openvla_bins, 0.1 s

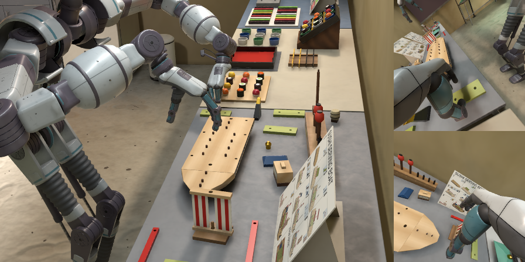R -10 -32 1612, 6 89 45, 94 10 -33, 119, tips 21 -14 152, 30 130 154, 6 130 155. L 83 -113 2338, 6 89 44, 24 -45 86, 34, tips 23 -21 139, 23 -96 139, 8 -54 93. Base. Camera 1000, -6 -89 -45

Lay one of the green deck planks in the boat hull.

128 128 128 128 128 128 255 128 128 128 128 128 128 128 128 128 128 131 129 128 128 128 72 128 128 128 128 128 128 128 128 128 128 128 128
